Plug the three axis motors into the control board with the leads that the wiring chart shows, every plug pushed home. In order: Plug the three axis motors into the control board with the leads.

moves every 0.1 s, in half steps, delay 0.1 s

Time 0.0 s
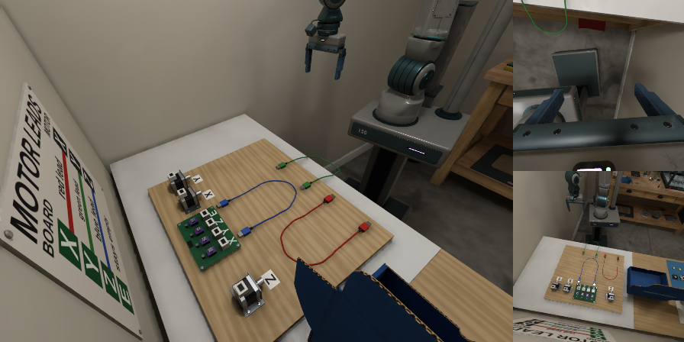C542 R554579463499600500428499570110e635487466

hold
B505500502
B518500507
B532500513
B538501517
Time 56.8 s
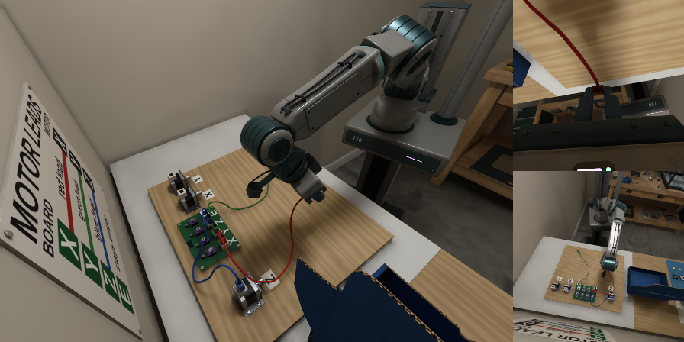C542 R527603343547586520459501591016e571537380

R405446528482496536500
R402450528482496536500
R399454526482494536500
R396456527480494535500
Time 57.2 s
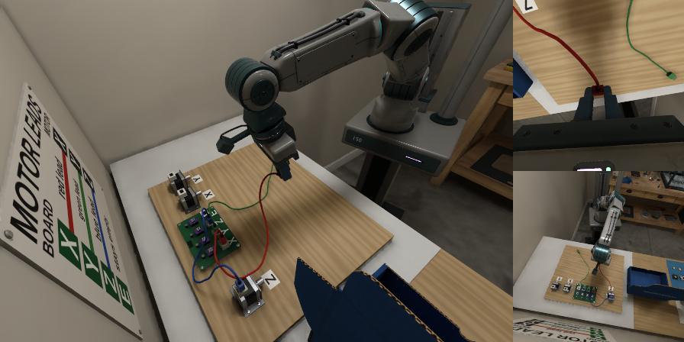C542 R507592350522597510456501590016e571529386

R393460525480494535500
R391464524480496535500
R387470522480496535500
R383476521479494534500
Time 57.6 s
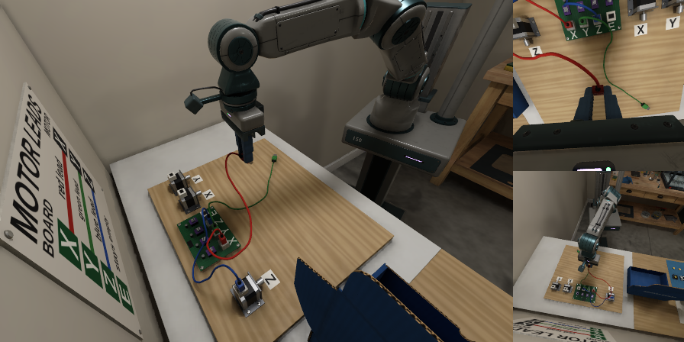C542 R485583355497600498452501588016e567526393

R381484520479494534500
R381496517479494534500
R383508514479496534500
R392534510477496533500
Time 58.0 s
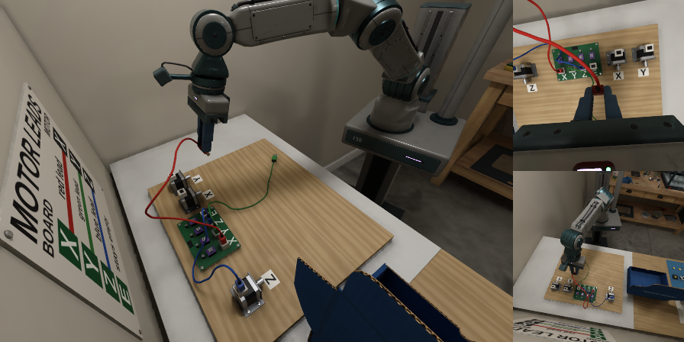C542 R461579360474595483448501586016e559528400

R409560507478496531500e474522512
R435586502478494531500
R461600499482496529500
R485596502487498520500
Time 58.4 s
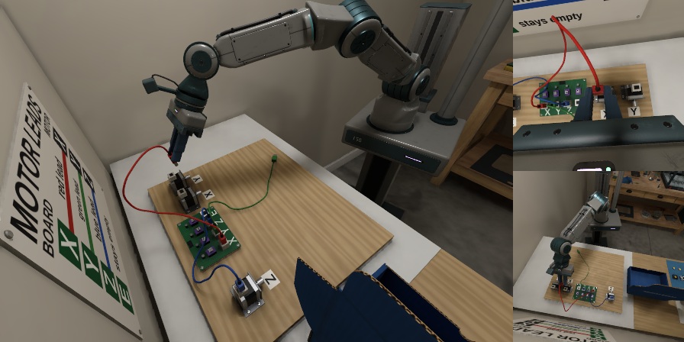C542 R442590362454583468445501583016e553532403

R499584502493498512500
R504552500
R503520499497500501500
hold
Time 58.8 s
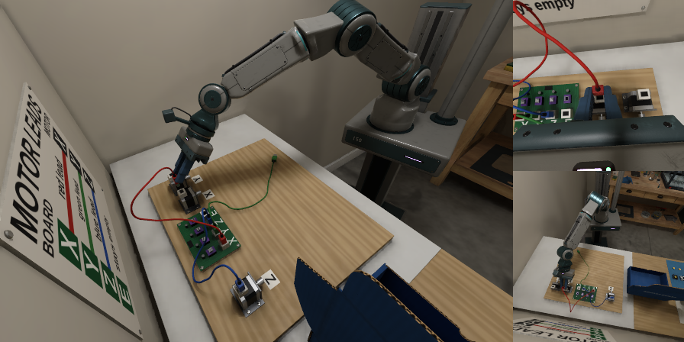C542 R439606362446576463443500582016e551533406

hold
hold
hold
hold
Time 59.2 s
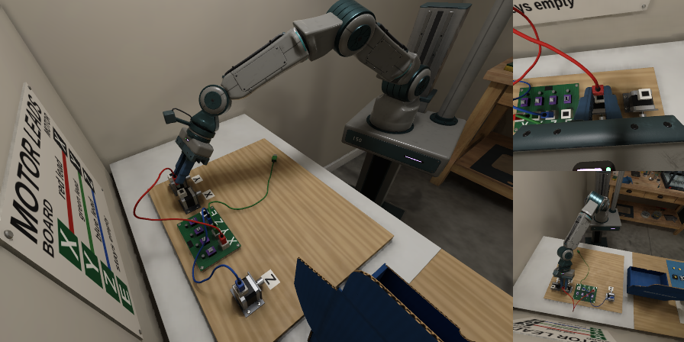C542 R440606362446576462443501582016e551533406

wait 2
R502514501502500501500
R503526502
R503528502502500501500
R501518503
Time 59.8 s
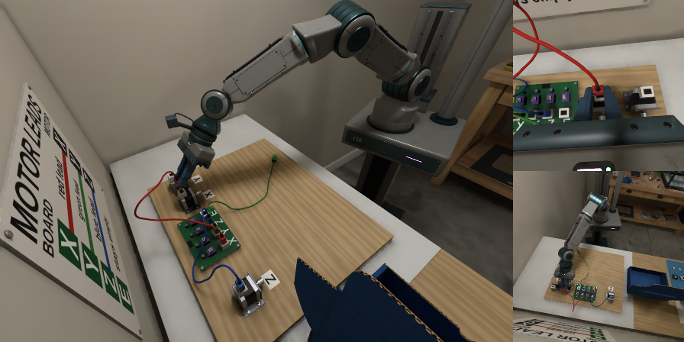C542 R440610362446576463443500582016e551533406

R500514500
R500514500
R500516500
R500524500
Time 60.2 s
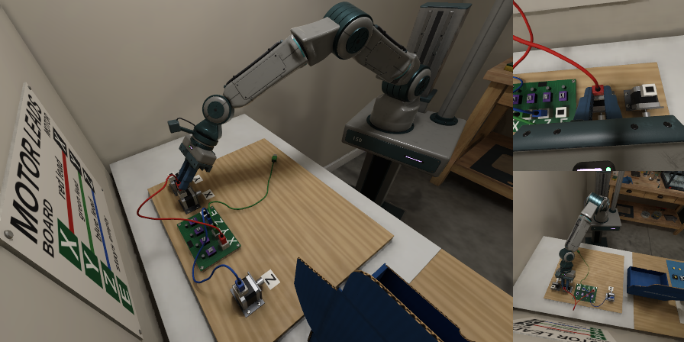C542 R440613363446575463443500583016e550535406

R500532500501500498500
R500538500
R500538500
hold
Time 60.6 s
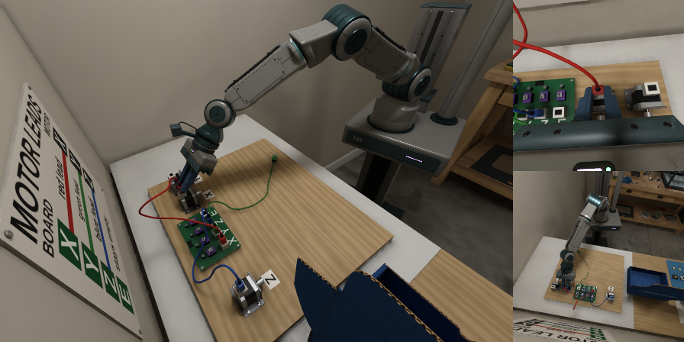C542 R440615363445574463444499583016e549535407

R500514500
R500500500
R500496500
hold
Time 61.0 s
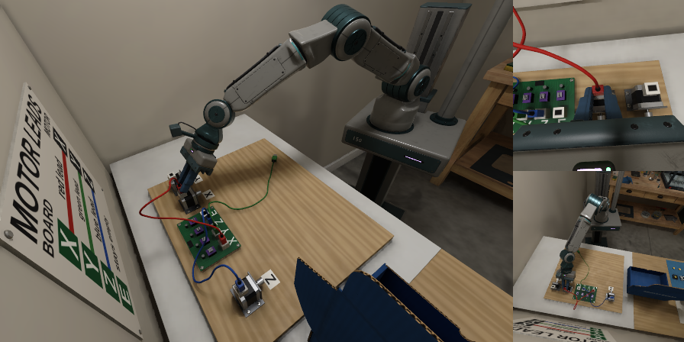C542 R440615363446576463444500583016e549535406

hold
hold
R500496500500500500511
hold
hold
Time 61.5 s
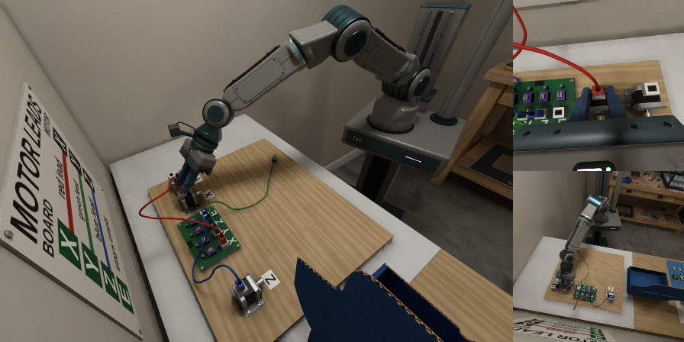C542 R440614363446576464444500583027e549536406

hold
R505496503
R523472517
R545446530501498498500
R556438539506494490500
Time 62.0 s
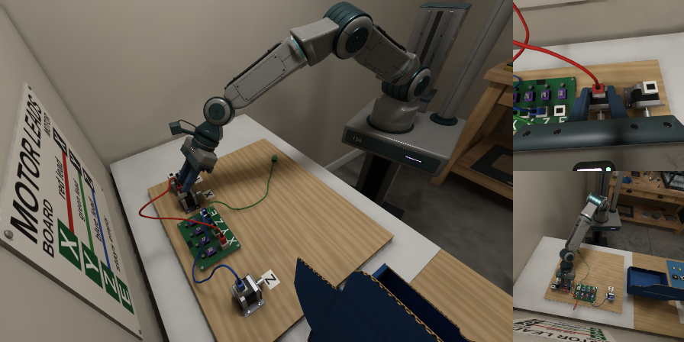C542 R442613364446576464444500583027e551533407

R556450542514490481500e538454503
R551468539520486475500e526476493
R549476535521484473500e514488492
R546482536524484473500
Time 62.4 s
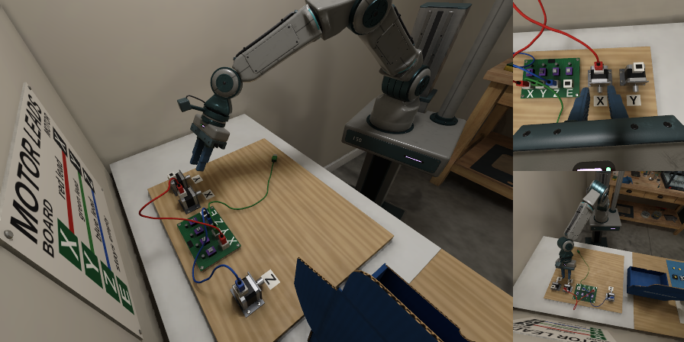C542 R455602373460586468437499578027e559521409

R546486536524482473500
R548492537526482474500
R548496537526484474500
R549498535528484475500
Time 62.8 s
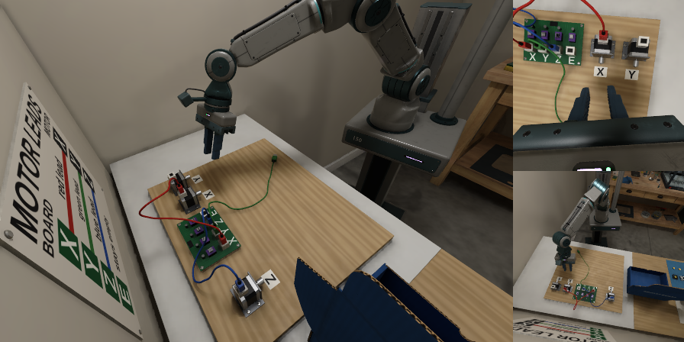C542 R463599379478595478429500570027e560521408

R549502535529482476507
R548504537528482478500
R548508537528484478500
R548510537530484479500
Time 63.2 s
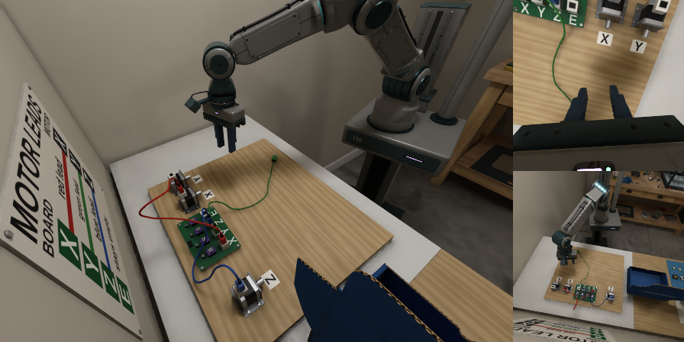C542 R473599386496600495421500561034e560522407

R547510534532484480500
R547512534531484481500
R546514536531484481500
R546516536532482482500
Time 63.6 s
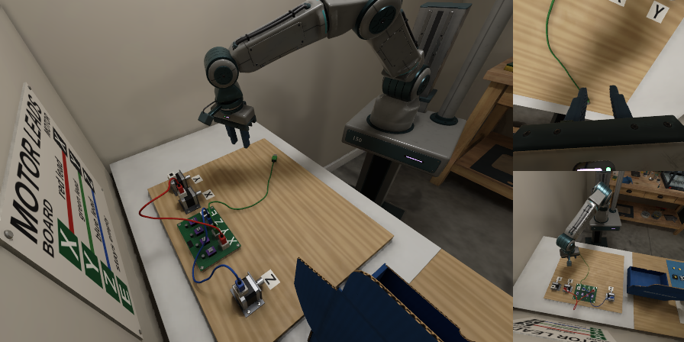C542 R483601394510598516414500552034e561523403

R544518535533482485500
R544520532533484485500e518514464
R544522532533484485500e517518461
R544526532533484488500
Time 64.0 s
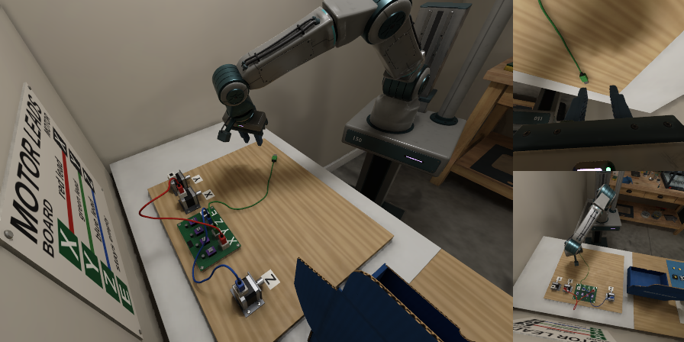C542 R494606402518589543408500539034e565526395

R544526532533484488500
R540530530533484488500
R537536528532484490500
R532544525529486492500
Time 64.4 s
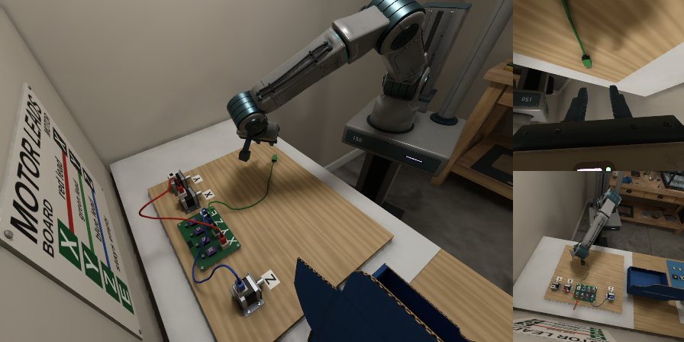C542 R502611407519576562405500530034e568529389

R526548519522490495500
R514534511513494499500
hold
R501500503
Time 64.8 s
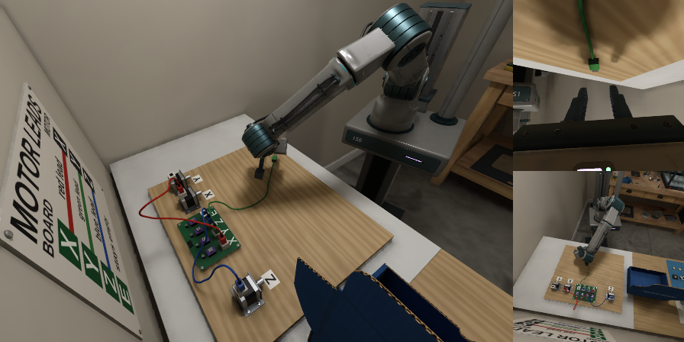C542 R507620411517565574403500522034e569534383

hold
R500506500501500498494
R504528500
R508552503
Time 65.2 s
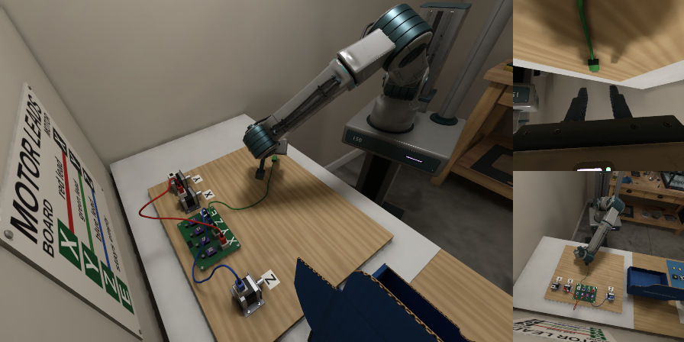C542 R507620411517564575402500522029e569535383

R506552501
R502540501
R500520500
R500508500
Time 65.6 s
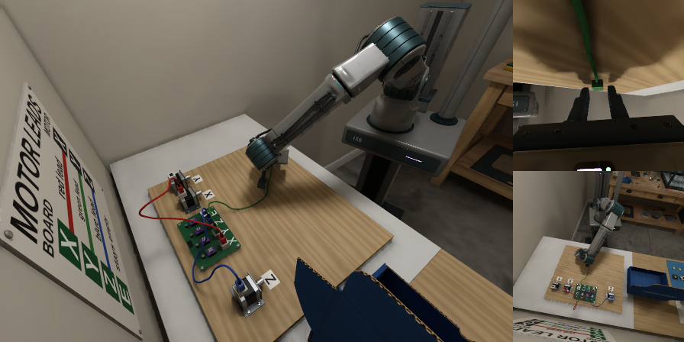C542 R508630411517564575402500522028e567540381

hold
R500500500500498500472
hold
hold
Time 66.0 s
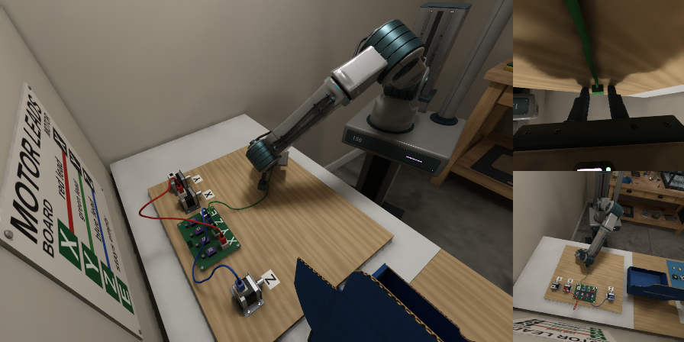C542 R508631411516564575402500521016e567540381

hold
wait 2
R485464493494504501500
R468430487486506503500e496466526
R457422485475512506500
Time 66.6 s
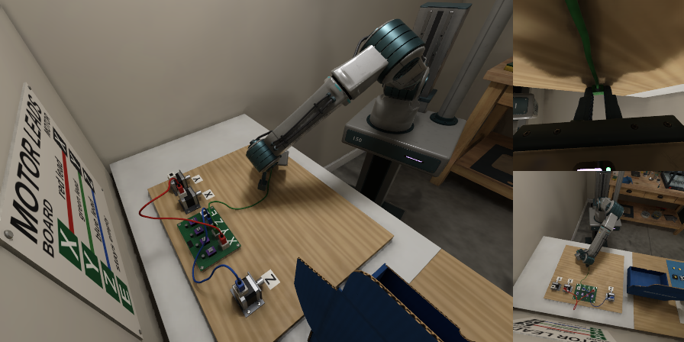C542 R506626410517566573403500523016e567537383

R457438482470514507500
R451450481466516509500
R449456480465516511500
R446460480465518511500
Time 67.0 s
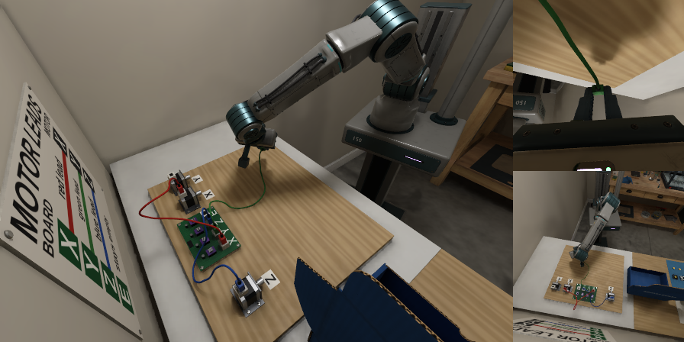C542 R498614407519579558405500531016e564531391

R443464478465518514500
R439470476465518514500
R440472475466518517500
R439476476466516517500
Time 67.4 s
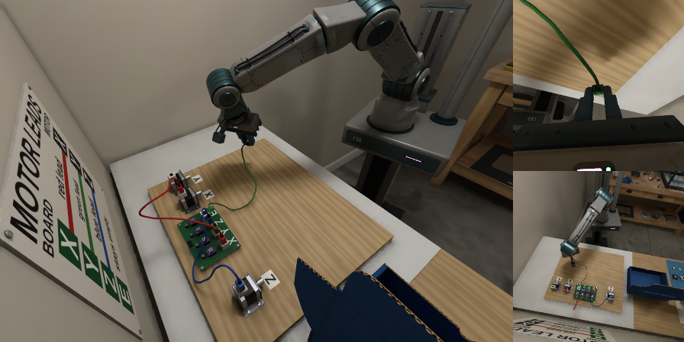C542 R486606403517592534410501543016e559528400

R438480475468516518500
R436484474468518518500
R434486473468518520500
R433486475469518523500
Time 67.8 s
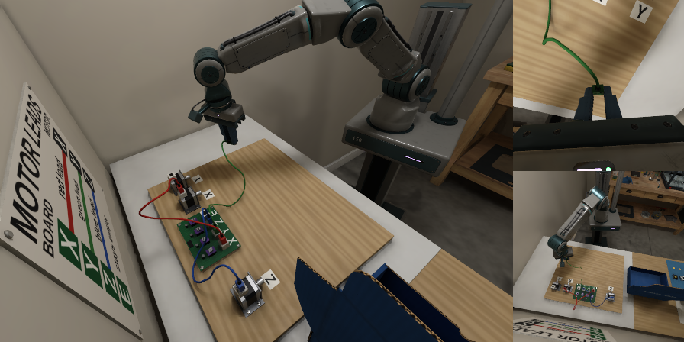C542 R473602398507599510415501553016e553528408

R434490473469516523500
R434492473469516523500
R434496473471518524500
R434498473472518525500
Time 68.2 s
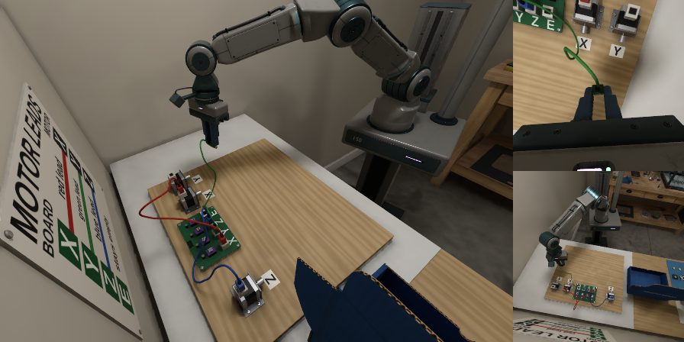C542 R459599393491599489422501563016e550529413

R434502473472518525500
R433506472474516526500e490510505
R434508473474516526500e489512503
R435512471476518527500
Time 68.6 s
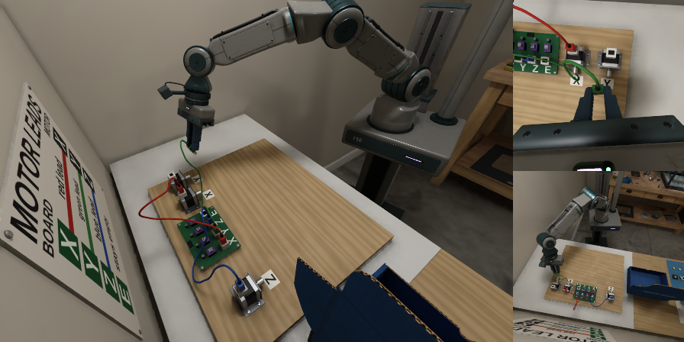C542 R445599388472592472431501572016e547531416

R436518474478518528500
R440534475481514526500
R450542478486510519500
R470532488493506512500
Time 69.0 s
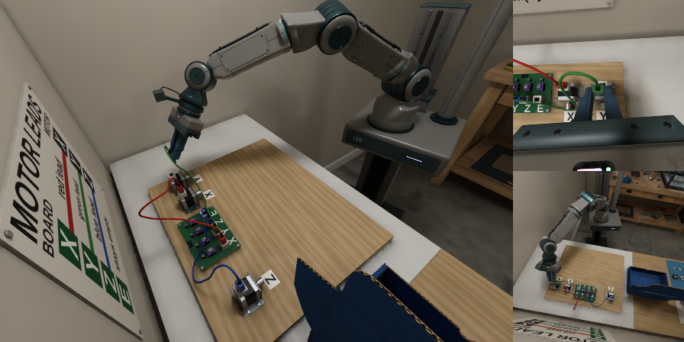C542 R432603382452579463440500580016e544535417

hold
hold
R503500499500500500500
hold
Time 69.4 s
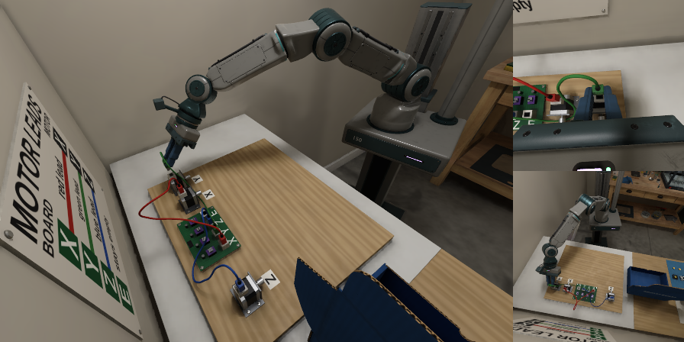C542 R428606381446575462442500581016e542538417

R500502500
R500504500
R502514501501500498500
R503524502
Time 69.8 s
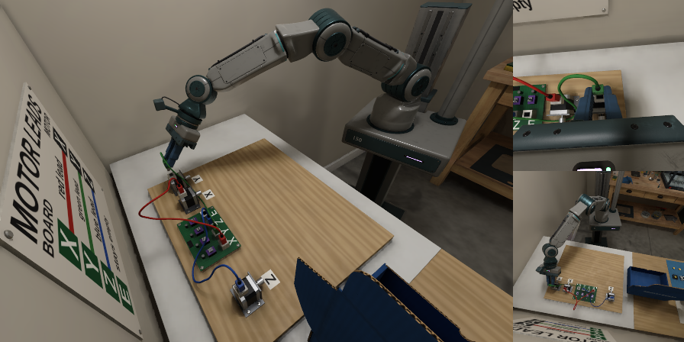C542 R428607381446575462442500581016e542538417

R502524501501500498500
R501518503
R501514503
R502514501
